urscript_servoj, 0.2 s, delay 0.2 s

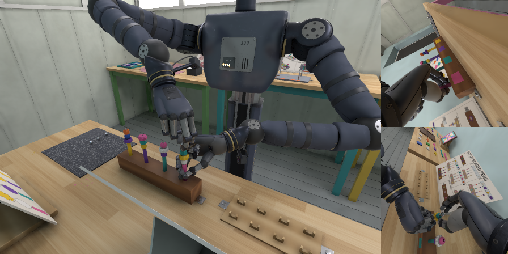R joints 113 30 -119 108 -98 30 -149, 523 -10 153, 6 5 -100, 58 81 7, 21, tips 15 29 124, 23 65 125, 7 65 125, -10 40 66, -22 39 59. L joints 38 37 -72 116 -15 -29 -16, 533 -4 65, 96 -11 -26, 12 99 0, 0, tips 14 -40 123, 24 -54 126, 5 -50 124, -10 -43 56, -22 -42 51. Torso joints 710. Base. Camera 885 204 407, -79 -41 -46, -45 89 -3
servoj([1.9739, 0.5314, -2.0845, 1.8924, -1.7115, 0.5290, -2.5991]) # right
rq_move(200) # right
set_thumb([0.015, 0.029, 0.124]) # right
set_index([0.023, 0.065, 0.125]) # right
set_middle([0.007, 0.065, 0.125]) # right
set_ring([-0.010, 0.040, 0.066]) # right
set_little([-0.022, 0.039, 0.059]) # right
servoj([0.6688, 0.6524, -1.2622, 2.0167, -0.2616, -0.5134, -0.2801]) # left
rq_move(255) # left
set_thumb([0.014, -0.040, 0.123]) # left
set_index([0.024, -0.054, 0.126]) # left
set_middle([0.005, -0.050, 0.124]) # left
set_ring([-0.010, -0.043, 0.056]) # left
set_little([-0.022, -0.042, 0.051]) # left
set_torso([0.710])
set_base([0.000, 0.000, 0.0000])

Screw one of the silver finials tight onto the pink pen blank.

servoj([1.9817, 0.5224, -2.0864, 1.9073, -1.7875, 0.5534, -2.4887]) # right
rq_move(228) # right
set_thumb([0.015, 0.034, 0.124]) # right
set_index([0.023, 0.059, 0.125]) # right
set_middle([0.007, 0.058, 0.125]) # right
set_little([-0.021, 0.039, 0.060]) # right
servoj([0.6633, 0.6595, -1.2689, 2.0400, -0.2634, -0.5265, -0.2852]) # left
set_thumb([0.018, -0.073, 0.105]) # left
set_index([0.016, -0.025, 0.109]) # left
set_middle([0.006, -0.043, 0.119]) # left
set_little([-0.021, -0.042, 0.051]) # left
set_base([0.000, 0.000, 0.0002])
